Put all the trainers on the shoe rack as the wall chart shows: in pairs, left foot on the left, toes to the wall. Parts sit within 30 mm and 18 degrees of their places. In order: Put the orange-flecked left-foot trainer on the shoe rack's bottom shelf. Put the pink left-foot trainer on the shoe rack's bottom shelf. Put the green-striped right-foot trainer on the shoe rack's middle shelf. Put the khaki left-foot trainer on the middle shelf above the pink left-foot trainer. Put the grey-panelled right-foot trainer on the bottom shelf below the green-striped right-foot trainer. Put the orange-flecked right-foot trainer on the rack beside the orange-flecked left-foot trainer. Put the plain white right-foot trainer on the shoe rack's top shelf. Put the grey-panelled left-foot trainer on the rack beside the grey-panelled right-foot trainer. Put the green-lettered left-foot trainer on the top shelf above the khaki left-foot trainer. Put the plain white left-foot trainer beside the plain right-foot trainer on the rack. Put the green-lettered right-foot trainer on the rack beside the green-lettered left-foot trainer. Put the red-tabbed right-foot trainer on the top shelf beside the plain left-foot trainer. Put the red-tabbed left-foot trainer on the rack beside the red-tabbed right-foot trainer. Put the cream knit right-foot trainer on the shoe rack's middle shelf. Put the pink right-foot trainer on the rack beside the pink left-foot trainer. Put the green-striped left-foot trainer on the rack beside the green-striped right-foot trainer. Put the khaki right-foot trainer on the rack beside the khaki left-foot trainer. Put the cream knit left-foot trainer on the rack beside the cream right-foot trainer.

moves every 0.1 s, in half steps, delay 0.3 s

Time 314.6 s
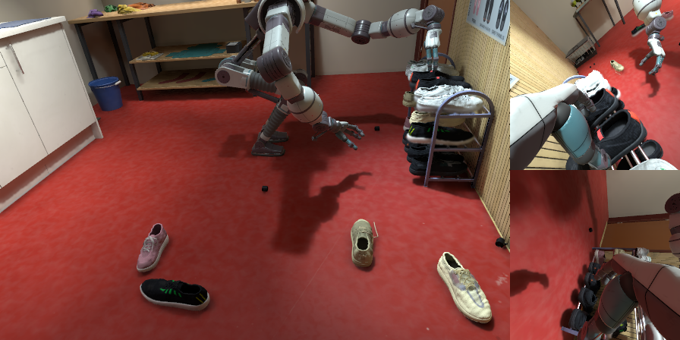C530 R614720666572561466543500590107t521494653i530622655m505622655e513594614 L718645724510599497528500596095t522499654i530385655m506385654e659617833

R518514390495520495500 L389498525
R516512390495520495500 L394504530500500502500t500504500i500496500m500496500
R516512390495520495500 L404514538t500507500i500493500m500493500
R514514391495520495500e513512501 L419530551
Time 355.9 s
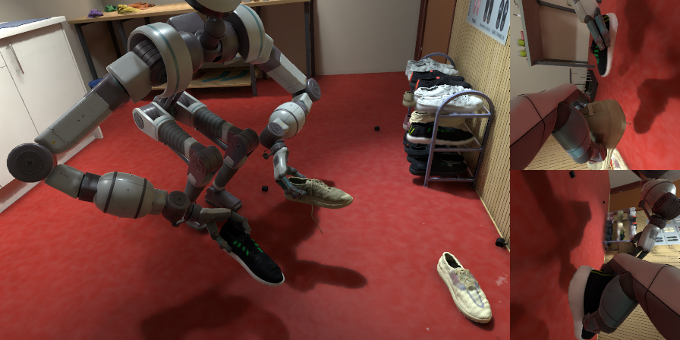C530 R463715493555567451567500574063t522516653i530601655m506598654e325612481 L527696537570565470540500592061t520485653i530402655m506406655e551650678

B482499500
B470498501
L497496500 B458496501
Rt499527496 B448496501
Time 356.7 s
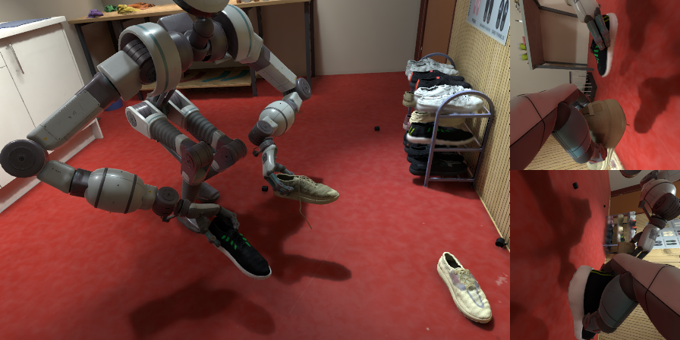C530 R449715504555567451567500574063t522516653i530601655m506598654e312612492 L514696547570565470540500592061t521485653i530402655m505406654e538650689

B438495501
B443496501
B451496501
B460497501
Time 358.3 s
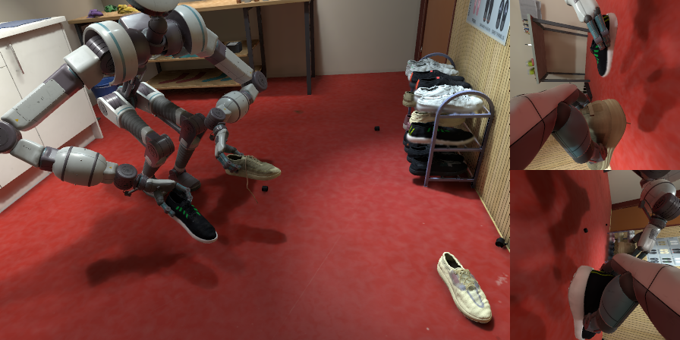C530 R396715558556567451566500575063t521516653i530601655m506598654e257612548 L460696603570565471539500592061t521485653i530402655m505406654e482650747

B462514500
B475510500
B489505500
B497503501
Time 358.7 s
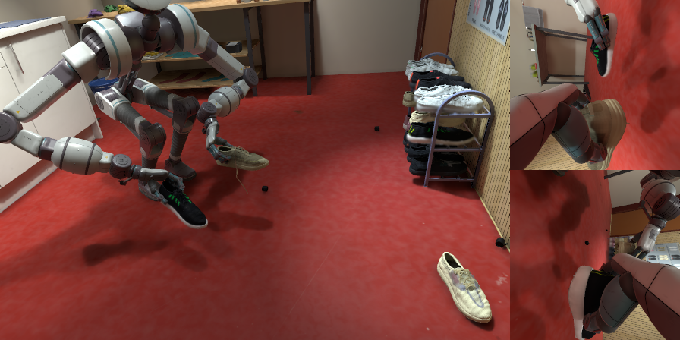C530 R386714577556567451566500575063t521516653i530601655m506598654e249612564 L450696622570565470539500592061t521485653i530402655m505406654e473650763

B498505503
B494511505
B490517507
B486522510
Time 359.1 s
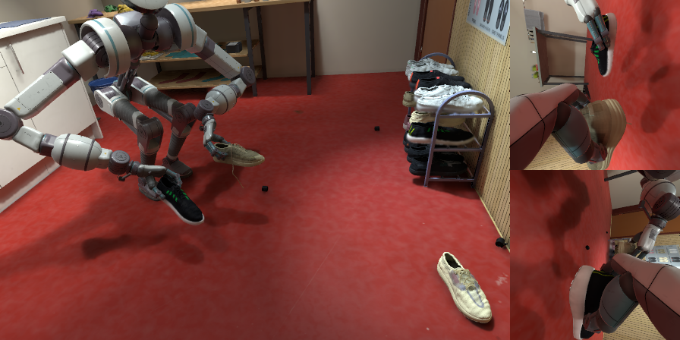C530 R383715584556567451566500575063t521516653i530601655m505598655e245612571 L447696628570565470539500592061t521485653i530402655m505406654e470650770

B484526512
B482529513
B481533514
B479535516
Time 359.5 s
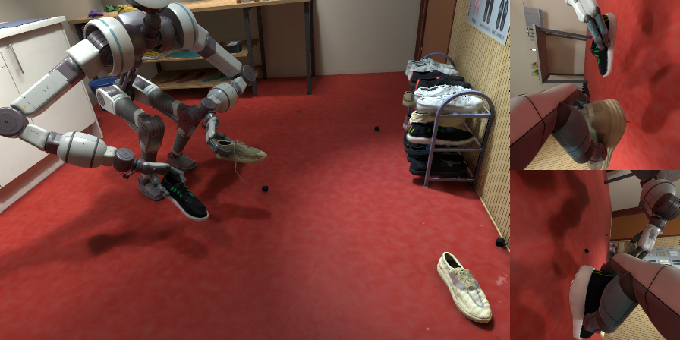C530 R387715592557567452564500576063t521516653i530601655m505598655e250612576 L450696638571565472537500593061t521485653i530402655m505406654e470650780

B478537517
B477537517
B477537517
B478537517
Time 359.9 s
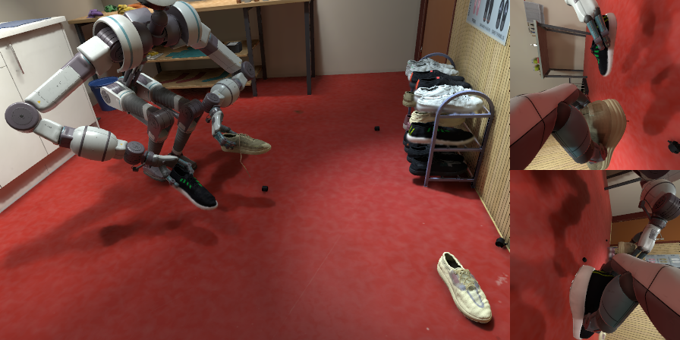C530 R395715612559567455561500579063t521516653i530601655m505598655e260612591 L456696661572565475532500595061t521485653i530402655m505406654e469650807

B479536516
B480534515
B482530514
B484527512
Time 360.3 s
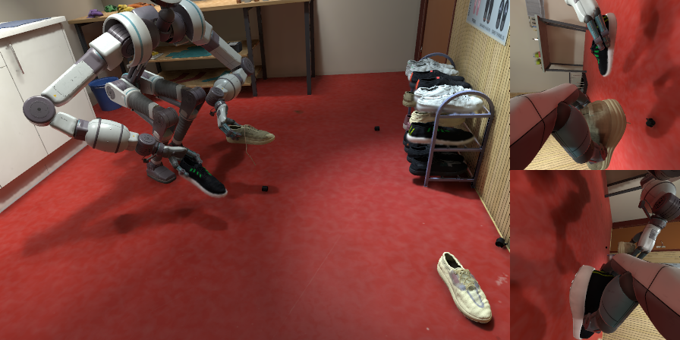C530 R402715631561567458557500582063t521516653i530601655m505598655e267612602 L461696682573565479528500596061t521485653i530402655m505406654e467650825

B486523510
B489519508
B492514507
Lt503473496m501509497 B495509504
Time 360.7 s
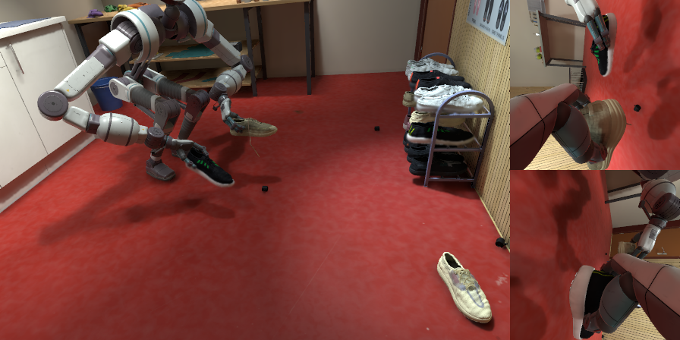C530 R408715649562567460554500584063t521516653i530601655m505598655e274612615 L464696703574565482524500597061t521485653i530402655m505406654e465650846

hold
B501503501
B504507502
B507513503
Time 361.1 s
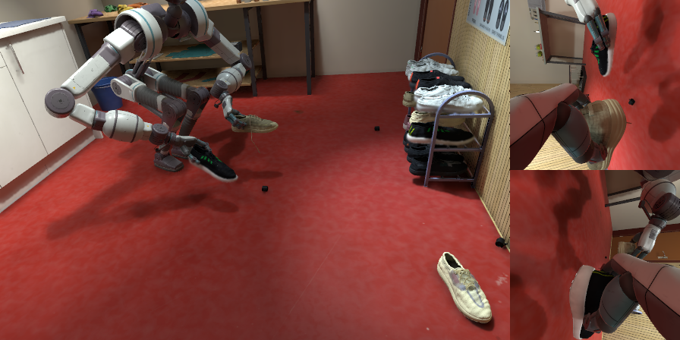C530 R411715658563567461552500585063t521516653i530601655m505598655e278612621 L466696713574565483522500598061t521485653i530402655m506406654e464650856

B509518504
B511523505
Lt500473496 B514527506
B516531507
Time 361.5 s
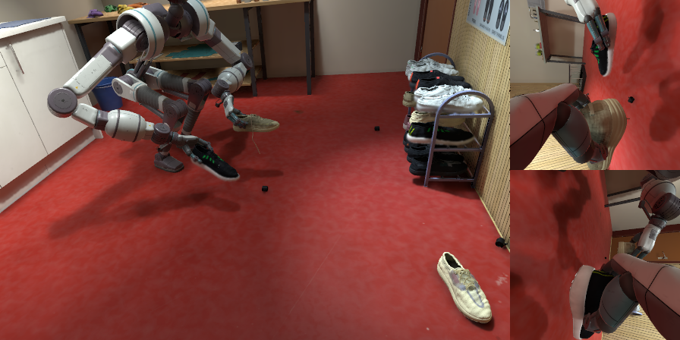C530 R414715660563567462552500586063t521516653i530601655m505598655e281612622 L469696715574565484522500598061t522485653i530402655m506406654e466650858

B517534508
B518536508
B519537508
B519537508
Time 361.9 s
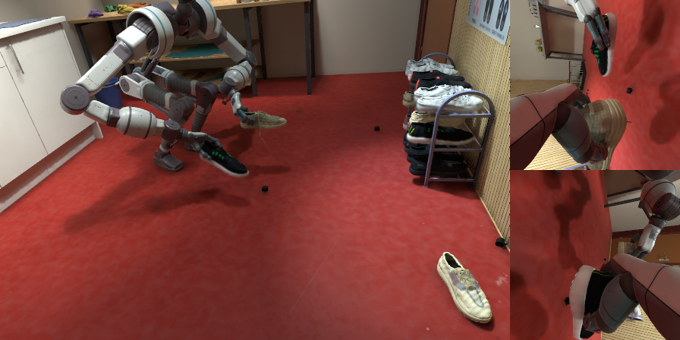C530 R426715667564567463550500587063t521516653i530601655m505598655e294612628 L480696723575565485520500598061t522485653i530402655m506406654e475650866

B519538509
B519537509
B519536508
B517533507
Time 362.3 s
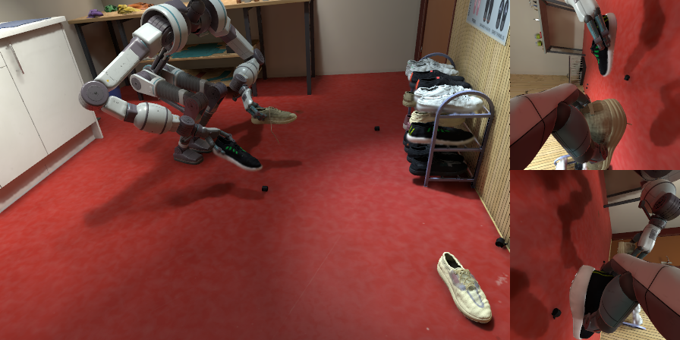C530 R443715679565567464548500588063t521516653i530601655m505598655e312612636 L496696736575565487518500598061t522485653i530402655m506406654e487650879

B515530507
B513526506
B512522505
B509518504
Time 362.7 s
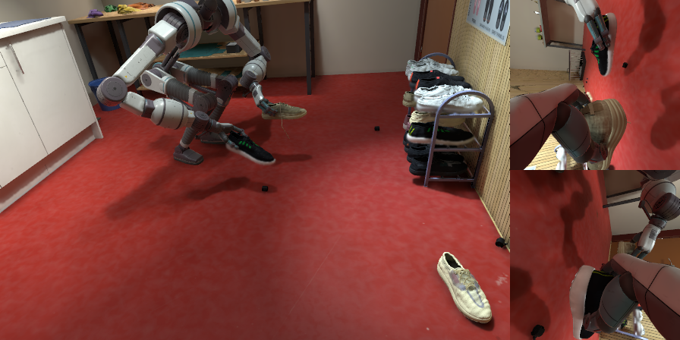C530 R460715690566567466546500589063t521516653i530601655m505598655e330612644 L511696748575565488515500599061t522485653i530402655m506406654e499650891

B506513503
B504507502
Rt502527496m501491498 B503503501
B506504500
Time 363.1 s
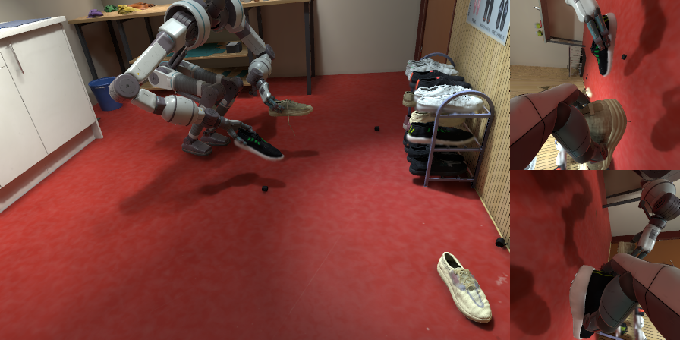C530 R471715698566567467545500590063t521516653i530601655m505598655e341612649 L521696757575565489514500599061t522485653i530402655m506406654e507650900

B513509500
Lt499473496 B522515500
B531520500
B538525500
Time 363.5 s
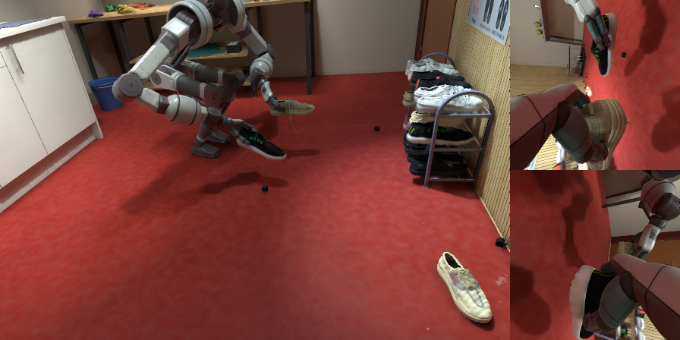C530 R473715699566567467544500590063t522516653i530601655m506598655e344612651 L524696759576565490513500599061t522485653i530402655m506406654e509650901

B544529500
B549532500
B553535500
B555537500
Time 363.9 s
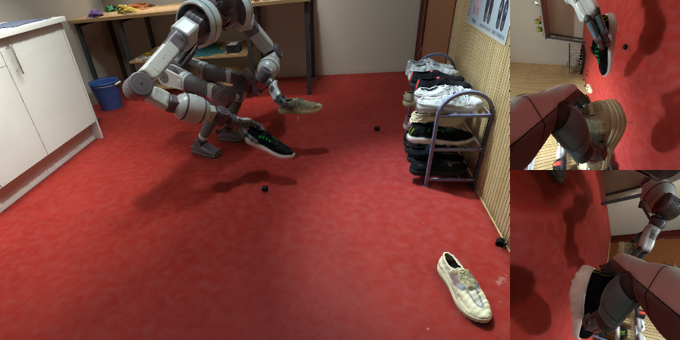C530 R487715701566567467544500590063t522516653i530601655m506598655e358612653 L538696760576565490513500599061t521485653i530402655m506406654e523650903

B556537499
B556537499
B555537500
B553535500
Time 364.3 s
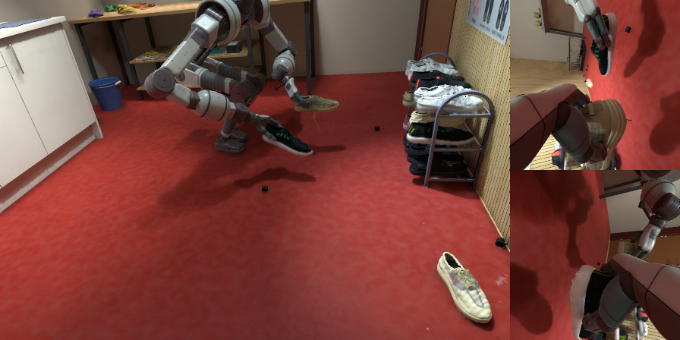C530 R514715704566567467544500590063t522516653i530601655m506598655e384612656 L564696764576565490513500599061t521485653i530402655m506406654e549650906

B550533500
B545529500
B539525500
B532521500
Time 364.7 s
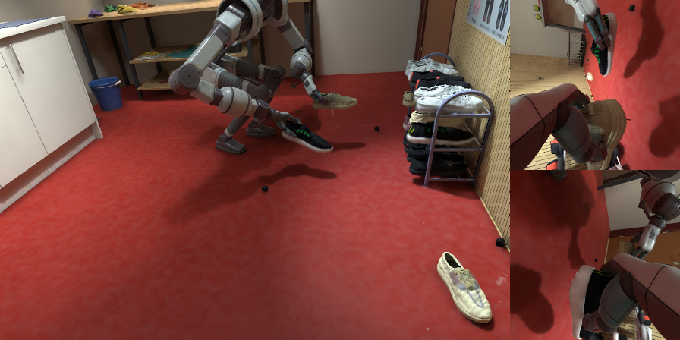C530 R541715708566567467544500590063t522516653i530601655m506598655e412612659 L591696767575565490513500599061t521485653i530402655m506406654e577650910

Rt500527495 B524516500
B516511500
B508505500
hold
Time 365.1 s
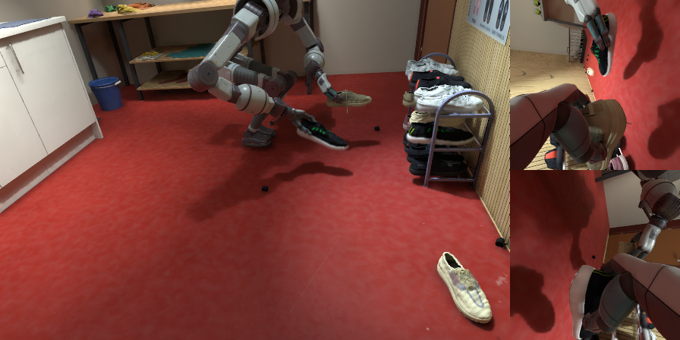C530 R561715710566567467544500590063t522516653i530601655m506598655e432612662 L612696769575565490514500599061t521485653i530402655m506406654e597650912

hold
hold
Lt502473496
hold
